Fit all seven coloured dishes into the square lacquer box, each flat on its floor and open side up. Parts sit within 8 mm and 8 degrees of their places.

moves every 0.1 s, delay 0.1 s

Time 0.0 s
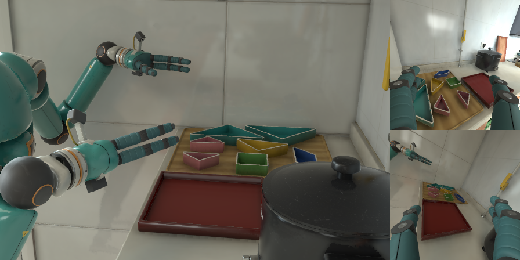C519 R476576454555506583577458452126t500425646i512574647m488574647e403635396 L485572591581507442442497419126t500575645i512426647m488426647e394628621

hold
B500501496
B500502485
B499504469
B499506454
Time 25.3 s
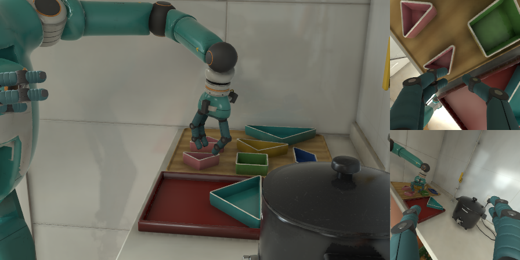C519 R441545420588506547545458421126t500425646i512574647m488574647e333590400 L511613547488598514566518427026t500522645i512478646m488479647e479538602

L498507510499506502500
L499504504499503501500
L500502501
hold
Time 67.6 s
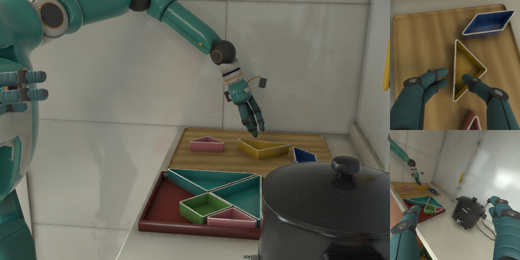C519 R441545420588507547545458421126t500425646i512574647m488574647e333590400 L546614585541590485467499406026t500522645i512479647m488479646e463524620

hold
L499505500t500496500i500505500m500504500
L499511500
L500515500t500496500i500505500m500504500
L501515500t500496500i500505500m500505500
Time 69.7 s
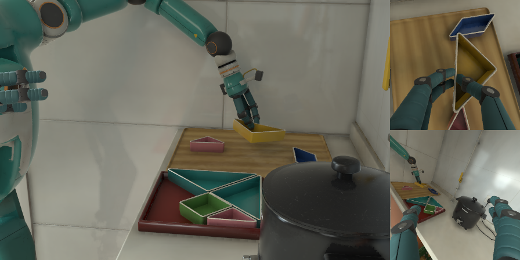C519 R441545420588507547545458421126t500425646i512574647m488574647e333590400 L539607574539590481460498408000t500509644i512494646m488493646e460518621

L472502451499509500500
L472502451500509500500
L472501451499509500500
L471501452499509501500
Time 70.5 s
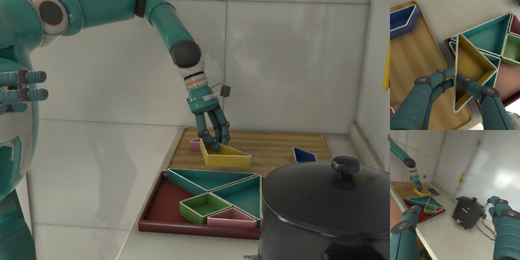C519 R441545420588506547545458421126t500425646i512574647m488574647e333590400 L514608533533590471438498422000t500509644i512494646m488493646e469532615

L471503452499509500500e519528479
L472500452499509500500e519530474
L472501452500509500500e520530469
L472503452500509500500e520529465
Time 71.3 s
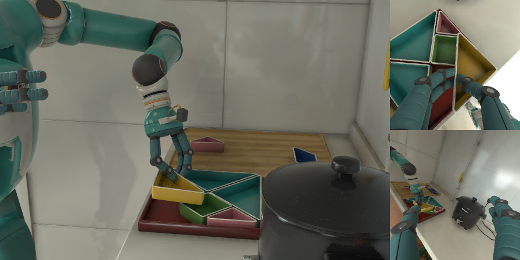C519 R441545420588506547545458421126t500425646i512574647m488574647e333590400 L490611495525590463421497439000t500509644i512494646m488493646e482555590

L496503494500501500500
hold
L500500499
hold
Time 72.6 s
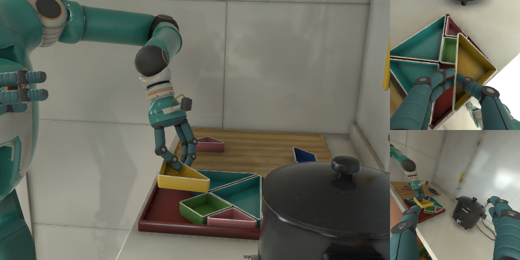C519 R441545420588506547545458421126t500425646i512574647m488574647e333590400 L498606507529589465426498432000t500509644i512494646m488493646e477543604

L527501546500491499500
L526501546500491499500
L527501546500491499500
L527501546500491499500
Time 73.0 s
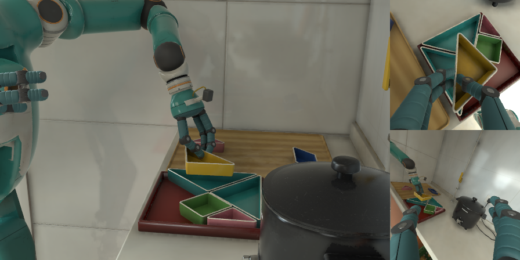C519 R441545420588506547545458421126t500425646i512574647m488574647e333590400 L510606527535589469435499424000t500509644i512494646m488493646e469532615

L528501546500492499500
L527501545500492499500
L527501546500491499500
L527501546500491498500
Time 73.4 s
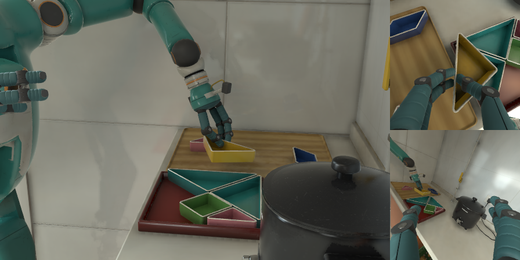C519 R441545420588506547545458421126t500425646i512574647m488574647e333590400 L522607546539588474446499416000t500509644i512494646m488493646e463522620

L527501546500491498500
L527501546499491499500
L527501546499492499500
L527504546500492499500
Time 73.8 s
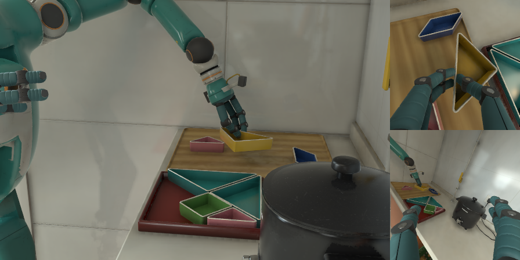C519 R441545420588506547545458421126t500425646i512574647m488574647e333590400 L534608566544587478457499410000t500509644i512494646m488493646e460518621

L526509544500492499500
L522517536500493499500
L516524527500494499500
L509525515
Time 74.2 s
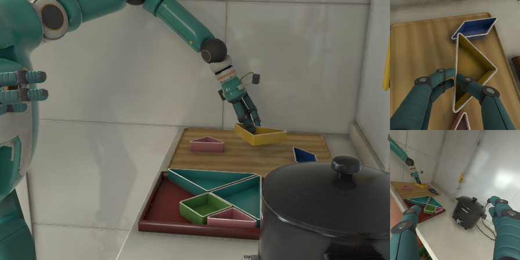C519 R441545420588507547545458421126t500425646i512574647m488574647e333590400 L545613583547587483467499406000t500509644i512494646m488493646e461523621

L503522506
L501518500
L500515499e503507497
L500509500
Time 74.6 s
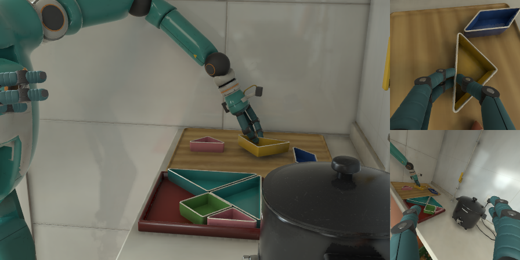C519 R441545420588507547545458421126t500425646i512574647m488574647e333590400 L547622585548586484469500405000t500509644i512494646m488493646e463529621

hold
hold
hold
L499502500t500479488i500518491m500517491
Lt500492497i500506498m500506498
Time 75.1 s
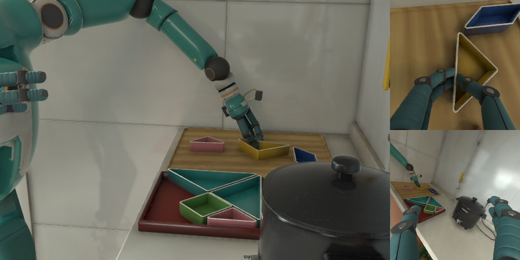C519 R441545420588507547545458421126t500425646i512574647m488574647e333590400 L547623585548586484469500405000t500509644i512494646m488493646e463529620

Lt500501500i500499500m500499500
Lt500502500i500498500m500498500
Lt500503500i500497500m500497500
L500501500t500504500i500496500m500496500
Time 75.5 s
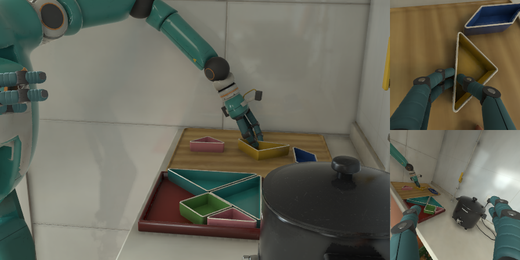C519 R441545420588507547545458421126t500425646i512574647m488574647e333590400 L546624585548586484469500405004t500512645i512491647m488491646e463529620

Lt500506500i500493500m500494500
Lt500504500
Lt500502500i500496500
hold
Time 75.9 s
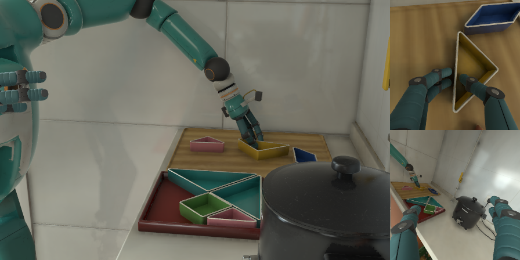C519 R441545420588506547545458421126t500425646i512574647m488574647e333590400 L547624585548586484469500405015t500517645i512485647m488485646e463529620

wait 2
L500499500
L500492500
L500484500
L500479500
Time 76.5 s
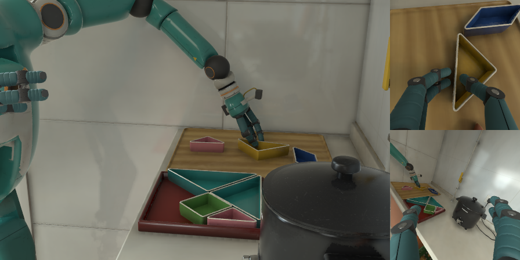C519 R441545420588507547545458421126t500425646i512574647m488574647e333590400 L547620585548586484469500405015t500517645i512485647m488485646e463527621

L499480500
L499486500
L500492500
hold
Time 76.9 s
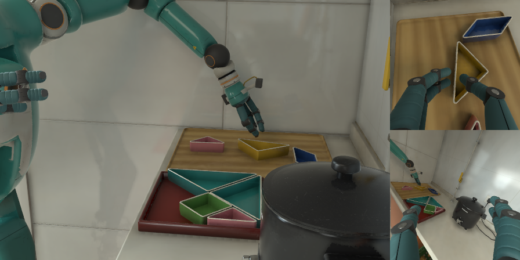C519 R441545420588507547545458421126t500425646i512574647m488574647e333590400 L546614585548586484469500405015t500517645i512485647m488485646e461523621

hold
hold
L501500500501501503500t500506500i500494500m500494500
L501500499501502506500
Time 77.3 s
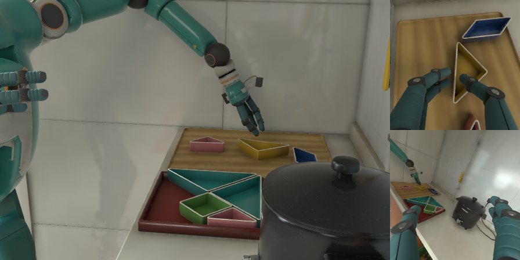C519 R441545420588506547545458421126t500425646i512574647m488574647e333590400 L547614585546587484468500405017t500518645i512484647m488484646e462523621

L501500498501503506500
L500501498501502504500
hold
hold
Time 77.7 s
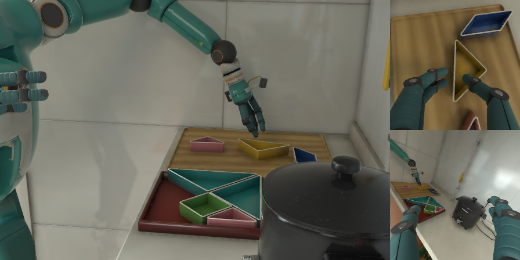C519 R441545420588507547545458421126t500425646i512574647m488574647e333590400 L547614585541590484466499406027t500523645i512479647m488479646e463525620

hold
L500506500t500496500i500505500m500504500
L499512500500500501500
L499515500i500505500m500504500
L500515501t500496500i500506499m500504500
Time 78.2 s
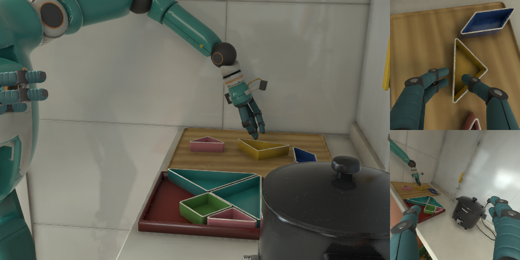C519 R441545420588507547545458421126t500425646i512574647m488574647e333590400 L546617584540590484466498406020t500520645i512482647m488482646e464527620

L500515501t500496501i500505500m500504501
L499513500500500501500i500505500m500504500
L499508500t500496500i500504500m500505500
L500503500t500494500i500505500m500506500
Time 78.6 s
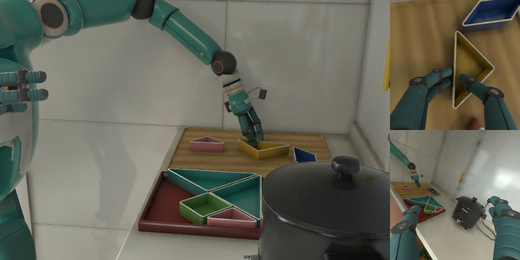C519 R441545420588507547545458421126t500425646i512574647m488574647e333590400 L546623585539591484466498406011t500516646i512488647m488486647e465531619

Lt500494500i500505500m500505500
Lt500495500i500500499m500505500
Li500499500m500506500
L500498500t500494497i500506498m500505498
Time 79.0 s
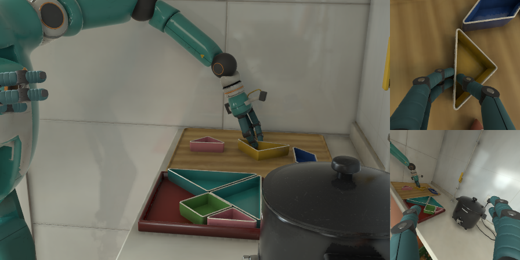C519 R441545420588507547545458421126t500425646i512574647m488574647e333590400 L546623585539591484466498406003t500511646i512490647m488491647e465531619

L500488500t500482491i500515494m500513493
L500476500t500473483i500523489m500521488
L499467498t500470481i500523488m500523487
L495464493500502500500
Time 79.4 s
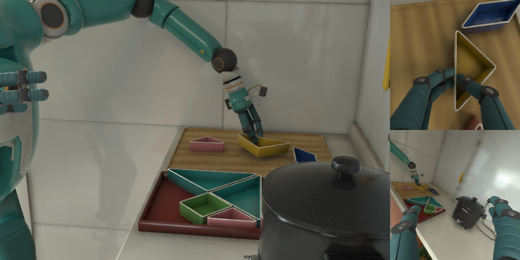C519 R441545420588507547545458421126t500425646i512574647m488574647e333590400 L546617585539591484466498406000t500509645i512493646m488493646e463525620

L487473478500504500500
L478486464500506500500
L473496455499508500500
L472499452499509500500
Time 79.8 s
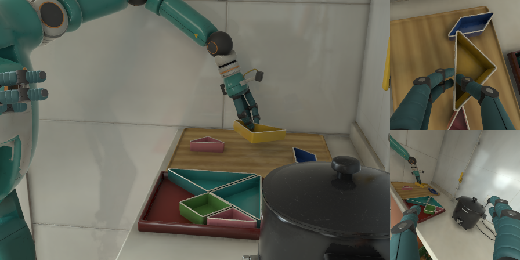C519 R441545420588507547545458421126t500425646i512574647m488574647e333590400 L539607574538591482459499409000t500508645i512493646m488493646e461519620

L472501451499509500500
L472502452499508500500
L472502452499508500500
L471501452500509500500
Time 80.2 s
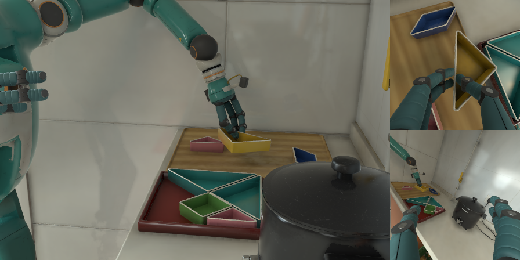C519 R441545420588507547545458421126t500425646i512574647m488574647e333590400 L526608553536590476448498414000t500508645i512493646m488493646e463523619

L471501452499509500500
L472501452499509500500e514520490
L472502452499509500500e517523485
L472501452500508500500e519526482
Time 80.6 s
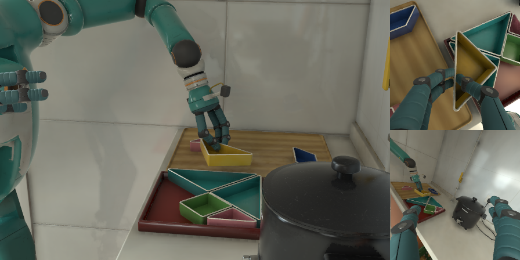C519 R441545420588506547545458421126t500425646i512574647m488574647e333590400 L514608533533590471437498422000t500508645i512493646m488493646e469532615

L471502452500508501500e520529478
L472501452499509500500e519529474
L472501452499509500500e519529470
L472503453499508500500e518529466
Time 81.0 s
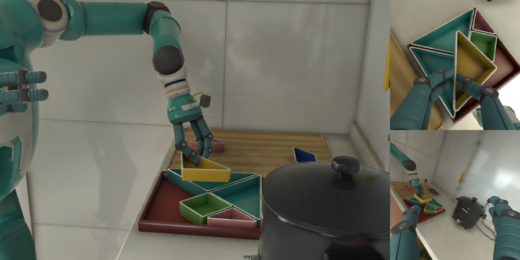C519 R441545420588506547545458422126t500425646i512574647m488574647e333590400 L501609512529590467428497431000t500508645i512493646m488493646e477544603

L474507456500508500500e516528464
L477509461499507499500e512525466
L484510473499505500500
L491506485
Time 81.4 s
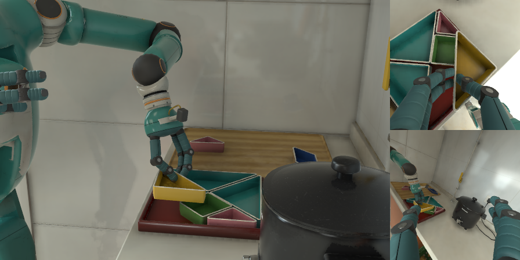C519 R441545420588507547545458421126t500425646i512574647m488574647e333590400 L490612495525590464421497439000t500508645i512493646m488493646e483555590

L497503494500501500500
hold
L500500500
hold
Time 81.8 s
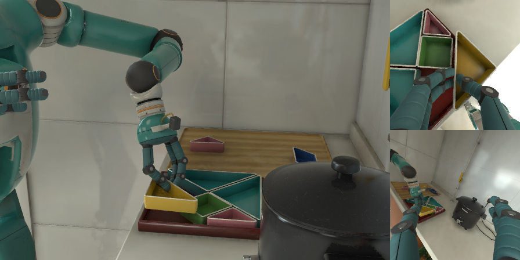C519 R441545420588507547545458421126t500425646i512574647m488574647e333590400 L488613492525590463420497440000t500508645i512493646m488493646e483556588

hold
L500503501499500499500
L500506501498501498500
L500510501499501498500
L500512501
L500513501
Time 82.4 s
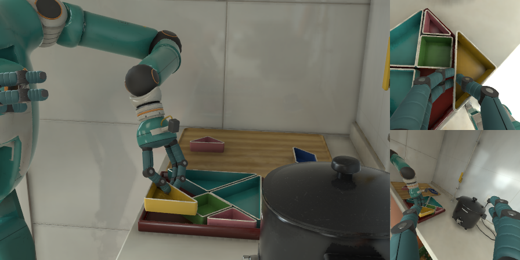C519 R441545420588507547545458421126t500425646i512574647m488574647e333590400 L488616493526589462419498441000t500508645i512493646m488493646e482558589

L500513500
L499512500
L498510499t500472482i500523487
L498507499
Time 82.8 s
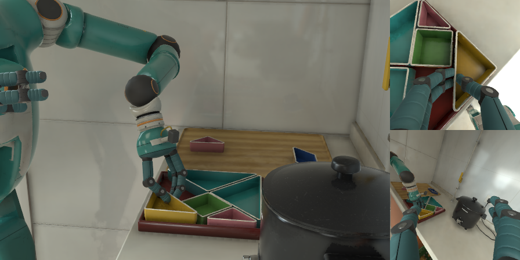C519 R441545420588507547545458421126t500425646i512574647m488574647e333590400 L488622493526589462419499441000t500508645i512493646m488493646e481561589

L499505500
L500503500
hold
hold
